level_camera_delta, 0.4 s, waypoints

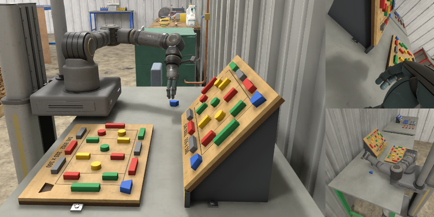R 36 358 1140, -2 100 -6, -22 -6 -97, 44, tips 12 11 104, 18 67 105, 4 67 105. Base. Camera 433, 0 34 94, 100 1 0

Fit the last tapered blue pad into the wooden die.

R506525575507501498499t500500500i500500500m500500500 B500500500
